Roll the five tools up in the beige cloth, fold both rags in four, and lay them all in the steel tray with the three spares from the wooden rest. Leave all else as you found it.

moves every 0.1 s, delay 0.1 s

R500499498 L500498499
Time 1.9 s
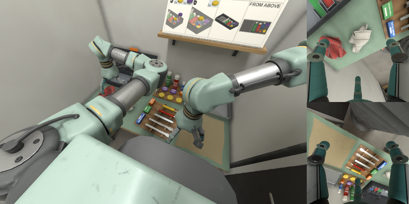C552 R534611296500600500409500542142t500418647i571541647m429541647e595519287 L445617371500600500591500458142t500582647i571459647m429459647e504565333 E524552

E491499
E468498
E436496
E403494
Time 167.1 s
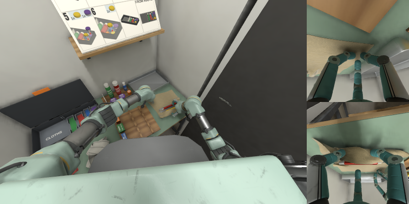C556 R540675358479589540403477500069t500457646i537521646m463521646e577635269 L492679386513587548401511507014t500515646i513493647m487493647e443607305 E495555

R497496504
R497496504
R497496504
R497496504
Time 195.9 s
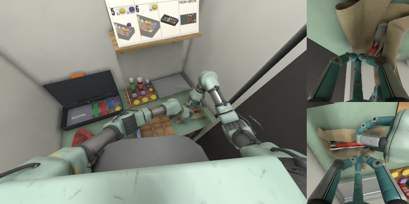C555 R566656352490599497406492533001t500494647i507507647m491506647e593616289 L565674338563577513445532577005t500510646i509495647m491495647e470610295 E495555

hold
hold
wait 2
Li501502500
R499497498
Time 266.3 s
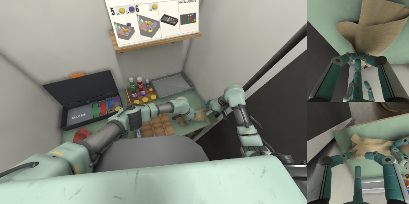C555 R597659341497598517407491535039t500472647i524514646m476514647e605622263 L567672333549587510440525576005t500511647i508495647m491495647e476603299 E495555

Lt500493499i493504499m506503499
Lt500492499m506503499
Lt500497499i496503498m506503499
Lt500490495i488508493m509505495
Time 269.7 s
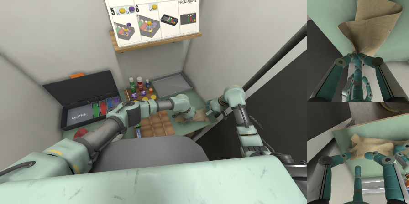C555 R597660341497598517407491535039t500472647i524514646m476514647e605622263 L566668335549587510440525576000t500508648i506495649m497499647e474598302 E495555

L495485509
L495485510
L494485511
L494486512
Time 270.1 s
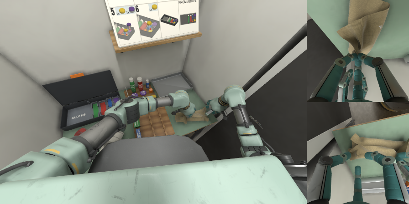C555 R597660341497598517407491535039t500472647i524514646m476514647e605622263 L565663339549587510440525576000t500508648i506495649m497499647e473595305 E495555

L494486511
L495489508
hold
hold
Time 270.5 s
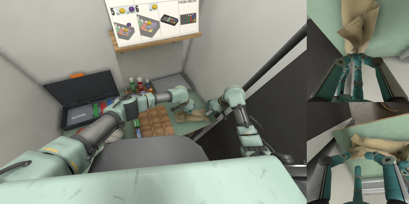C555 R597660341497598517407491535039t500472647i524514646m476514647e605622263 L564659343549587510440525576000t500508648i506495649m497499647e472593306 E495555

hold
hold
hold
hold
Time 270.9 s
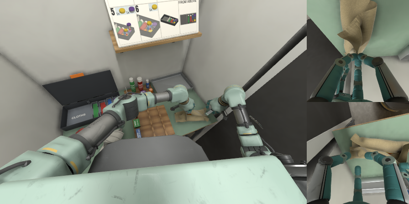C555 R597660341497598517407491535039t500472647i524514646m476514647e605622263 L564659343549587510440525576000t500508648i506495649m497499647e472593306 E495555

hold
hold
R495501495504501501500t500495500i504502500m496502500 L497498501
R491504492508502501500t500487500i511506500m489506500 L496497504
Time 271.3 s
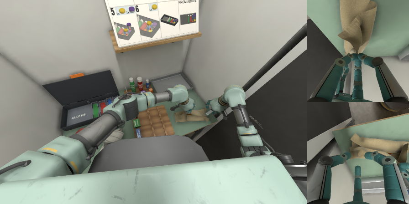C555 R597660341497598517407492535039t500472647i524514646m476514647e605622263 L564659343549587510440525576000t500508648i506495649m497499647e472593306 E495555

R488506489512502502500t500480500i518510500m482510500 L494497506
R488506489513502501500t500482500i517510500m483510500 L494496506
R488506490513502501500 L493497506
R488506491513503501500t500495500 L493497507
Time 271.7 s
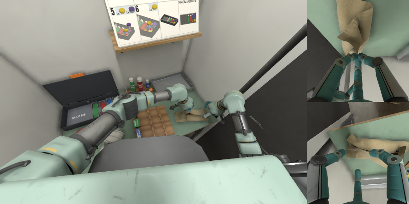C555 R594662338496596527408486536074t500454647i538522646m461522647e602626255 L562658345549587510440525576000t500508648i506495649m497499647e472593307 E495555

R489506492513503502500e480515470 L493497507
R490506492513502502500e479514471 L494497507
R491506493e483511478
R491506494505501500500e487507486
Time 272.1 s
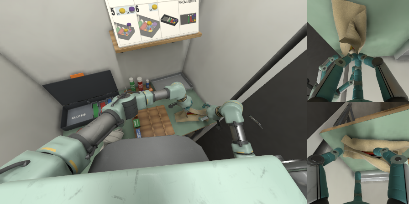C555 R590664336495590543409478536085t500449647i544526646m456525647e594632243 L560658348549587510440525576000t500508648i506495649m497499647e471592307 E495555

R490506495 L499497499
R490506496
R491506497 L499498499
R491506498
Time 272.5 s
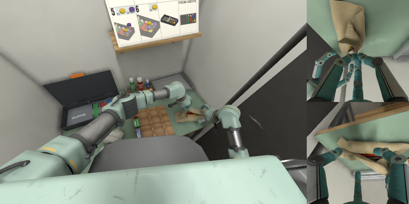C555 R588667335496589545409478536085t500449647i544526646m456525647e592633241 L560658349549587510440525576000t500508648i506495649m497499647e472592308 E495555

R492506499
R492505499
R493505500
R493505501
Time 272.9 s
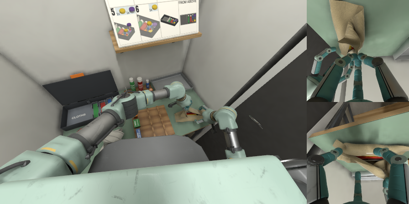C555 R585669335496589545409478536085t500449647i544526646m456525647e590634240 L560658349549587510440525576000t500508648i506495649m497499647e472592307 E495555

R494506502
R494506502
R495505503
R495504504
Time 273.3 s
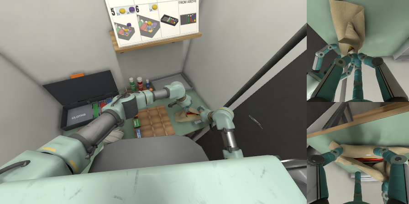C555 R583672336496589545409478536085t500449647i544526646m456525647e588635241 L560658349549587510440525576000t500508648i506495649m497499647e472592307 E495555

R495505505
R496504505
R497500505
R497495505
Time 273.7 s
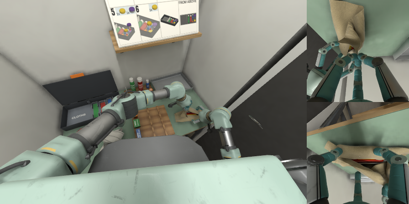C555 R582674338496589545409478536085t500449647i544526646m456525647e587635242 L560658349549587510440525576000t500508648i506495649m497499647e472592307 E495555

R498492505
R498491506
R499492508
R498493509
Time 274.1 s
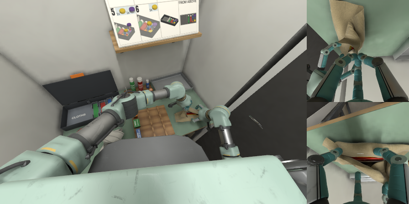C555 R581672340496589545409478536085t500449647i544526646m456525647e587635245 L560658349549587510440525576000t500508648i506495649m497499647e472592307 E495555

R498495510e496501514
R498496512
R498496512
R498494511
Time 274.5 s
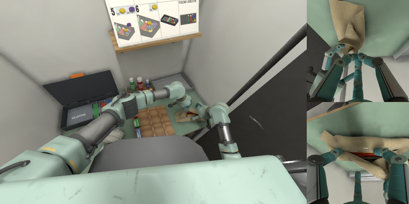C555 R581671343496589545409478536085t500449647i544526646m456525647e586635248 L560658349549587510440525576000t500508648i506495649m497499647e472592307 E495555

R498490507
R499486502
R499482499
R500482498
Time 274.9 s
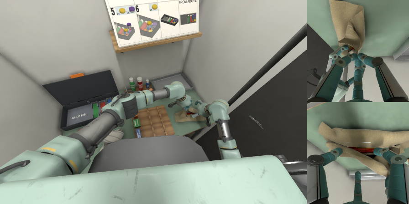C555 R581668346496589545409478536085t500449647i544526646m456525647e586635252 L560658349549587510440525576000t500508648i506495649m497499647e472592307 E495555

R499486498
hold
hold
hold
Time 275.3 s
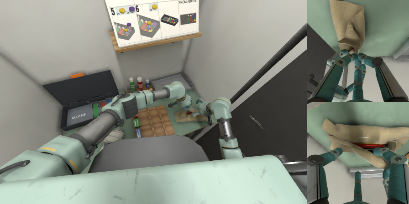C555 R581664346496589545409478536085t500449647i544526646m456525647e587634253 L560658349549587510440525576000t500508648i506495649m497499647e472592307 E495555

hold
R500501492
R501503485
R502505480e500502481
R502505479e500502480
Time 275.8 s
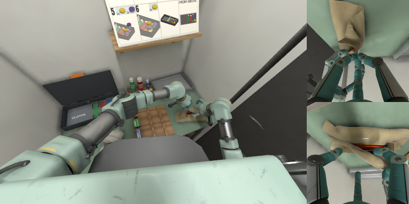C555 R581665344496589545409478536085t500449647i544526646m456525647e587634251 L560658349549587510440525576000t500508648i506495649m497499647e472592307 E495555

R501505478e500502479
R501506478e501501479
R501510477e500501476
R502515477e499501475
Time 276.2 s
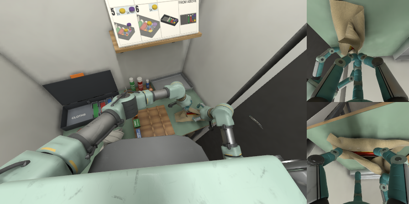C555 R582667337496589545409478535085t500449647i544526646m456525647e588635242 L560658349549587510440525576000t500508648i506495649m497499647e472592308 E495555

R501519480e497501478
R500521487e496502484
R500517495e496502494
R499513501
